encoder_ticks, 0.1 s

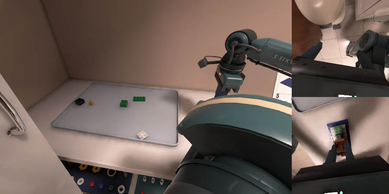R joints 83 134 -73 121 -80 98 -40, 137 -545 904, -1 0 -100, 47 -88 -1, 25. L joints -46 14 -2 125 1 -80 -161, 133 283 528, 0 13 -99, 13 -98 -13, 110. Torso joints 264. Base. Head -50 36. Camera 86 -67 1208, 52 -62 -58, -77 -64 0
2994,3567,1215,3420,1141,3166,1597,25,1527,2208,2022,3471,2057,1139,217,110,264,0,0,2048,1480,2454

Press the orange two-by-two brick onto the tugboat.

2997,3571,1189,3429,1133,3143,1599,14,1527,2208,2022,3471,2057,1139,217,110,264,0,0,2048,1481,2455
